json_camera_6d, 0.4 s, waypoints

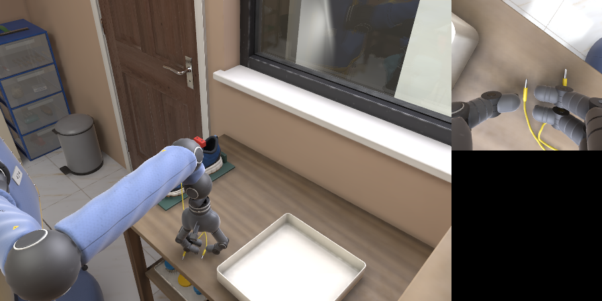R -68 304 1193, 2 81 59, -97 -14 22, 17, tips 0 -20 158, 15 19 160, -15 19 160. Base. Camera 961, -2 -81 -59
{"arm": {"position": [-0.068, 0.304, 1.193], "rotation": [-0.260, 0.577, -0.774, -0.965, -0.137, 0.222], "gripper": 0.017, "thumb": [0.000, -0.020, 0.158], "index": [0.015, 0.019, 0.160], "middle": [-0.015, 0.019, 0.160]}, "base": [0.000, 0.000, 0.000]}

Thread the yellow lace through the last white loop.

{"arm": {"position": [-0.067, 0.317, 1.201], "rotation": [-0.268, 0.576, -0.772, -0.963, -0.143, 0.227], "gripper": 0.016, "thumb": [0.000, -0.021, 0.159], "index": [0.015, 0.019, 0.160], "middle": [-0.015, 0.019, 0.159]}, "base": [0.000, 0.000, 0.000]}
